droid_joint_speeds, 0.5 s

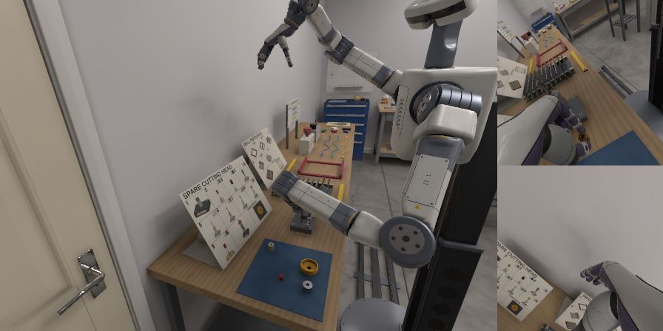R joints 122 12 -77 74 -98 100 -119, 564 4 648, 0 0 -100, 100 0 0, 96, tips 15 -12 123, 21 106 124, 4 106 125, -13 107 122, -28 104 102. L joints 14 42 -23 104 82 -90 -60, 390 215 115, -17 1 -99, 5 100 0, 3, tips 15 -33 124, 16 -59 125, 7 -44 66, -10 -40 59, -21 -41 53. Torso joints 900. Camera 293 946 630, 37 -85 -37, -93 -37 -5

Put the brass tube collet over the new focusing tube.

[0.00, 0.00, 0.00, 0.01, 0.00, 0.00, 0.00, 0.00, 0.000, 0.000, 0.000, 0.000, 0.000, 0.000, 0.000, 0.000, 0.000, 0.000, 0.000, 0.000, 0.000, 0.000, 0.000, 0.26, -0.30, -0.09, 0.28, -0.28, -0.02, 0.89, 1.00, 0.000, 0.000, 0.000, 0.000, 0.000, 0.000, 0.000, -0.002, -0.007, 0.000, -0.002, -0.004, -0.001, -0.002, -0.005, 0.001]
